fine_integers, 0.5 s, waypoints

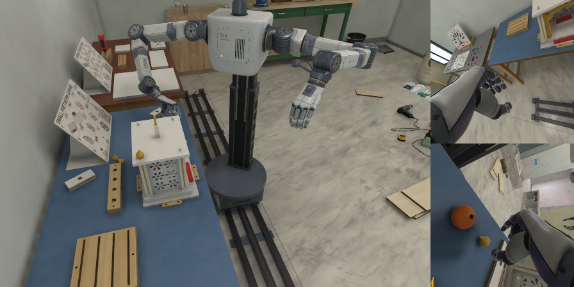R 335 -263 74, 45 29 -84, -54 84 0, 30, tips 15 16 124, 15 78 125, 7 43 74, -10 41 66, -21 39 59. L 501 381 327, 0 0 -100, -94 34 0, 32, tips 15 -23 124, 21 -70 126, 4 -70 125, -13 -70 121, -27 -73 109. Base. Camera 1380 422 895, -72 -30 -63, -38 93 -1
33527,-26302,7376,-7317,24858,2194,2978,1511,1599,12395,1478,7826,12498,657,4327,7416,-1024,4066,6627,-2124,3931,5927,50096,38076,32749,-17985,25732,64,3204,1505,-2322,12416,2078,-7037,12559,410,-7014,12481,-1268,-7037,12127,-2728,-7304,10899,0,0,0

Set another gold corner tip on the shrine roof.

33261,-26557,6872,-7505,24891,2188,3005,1520,1571,12398,1479,7842,12500,658,4328,7426,-1028,4067,6643,-2150,3928,5857,50090,38109,32734,-17985,25733,64,3209,1549,-2298,12418,2074,-7034,12561,411,-6999,12475,-1265,-7028,12122,-2723,-7321,10900,-3,-2,0
